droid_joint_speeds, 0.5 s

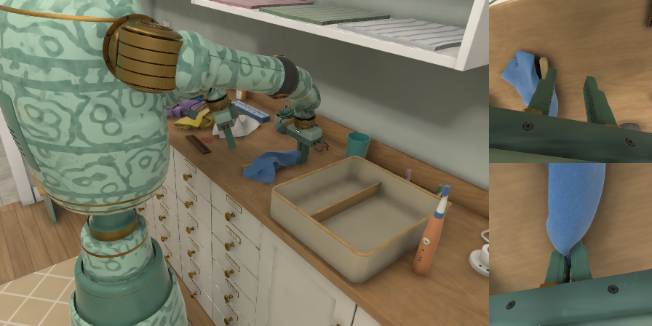R joints 82 2 -120 38 -95 67 -161, 595 -98 14, 9 0 -100, 0 100 0, 4. L joints 33 11 -54 113 69 -131 83, 390 13 81, 27 -13 -95, 45 89 1, 35. Torso joints 390. Base. Camera -200 -851 600, 52 70 -49, 81 -58 3

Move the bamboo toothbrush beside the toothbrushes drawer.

[0.00, 0.00, 0.00, 0.00, 0.00, 0.00, 0.00, 0.96, 0.05, -0.31, -0.09, -0.37, -0.24, 0.03, 0.29, 0.68, 0.000, 0.000, 0.000, 0.000]
